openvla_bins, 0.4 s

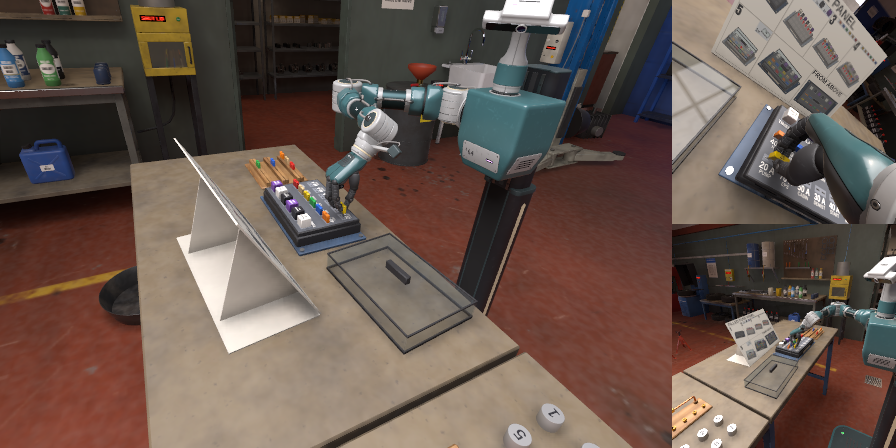R 16 -51 965, -4 85 53, -89 21 -41, 4, tips 15 35 124, 23 54 125, 7 55 125, -10 42 56, -22 42 51. Base. Camera 545, 5 -85 -53

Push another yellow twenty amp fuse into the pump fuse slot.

127 133 129 131 129 125 0 129 128 128 128 128 128 128 127 128 128 128 128 128 128 128 128 128 128
